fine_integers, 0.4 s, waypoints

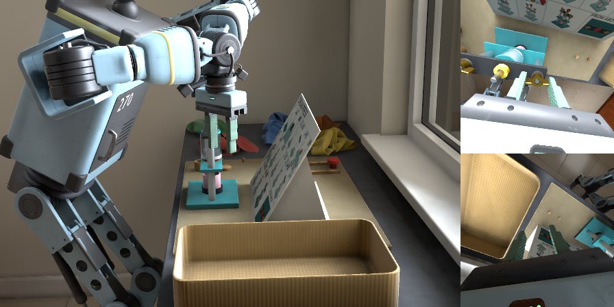R 447 -349 263, 0 0 -100, -84 55 0, 47. L 347 -72 235, -3 0 -100, 20 -98 0, 43. Base. Camera 784 -1714 654, -22 93 -28, 98 22 -3
44665,-34895,26345,-14947,27616,70,4670,34663,-7197,23462,31247,3081,-464,4279,0,0,0

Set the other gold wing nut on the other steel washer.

44673,-34849,26329,-14856,27689,10,4669,34678,-7130,23172,31426,-155,-465,3292,12,27,-8
